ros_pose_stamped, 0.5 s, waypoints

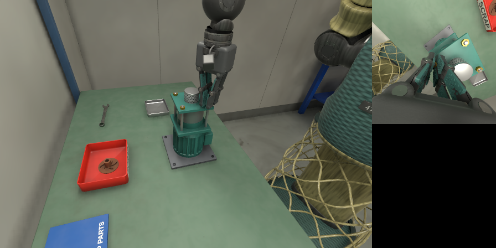R 610 -213 985, 0 0 -100, 46 -89 0, 8. Camera 869 151 1234, -37 -70 -61, -90 43 5
pose: {position: {x: 0.6098, y: -0.2132, z: 0.9845}, orientation: {x: -0.971, y: -0.239, z: 0.001, w: 0.001}}
gripper: {position: 0.0079}

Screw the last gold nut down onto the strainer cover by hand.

pose: {position: {x: 0.6095, y: -0.2131, z: 0.9842}, orientation: {x: -0.959, y: -0.285, z: 0.001, w: 0.001}}
gripper: {position: 0.0229}
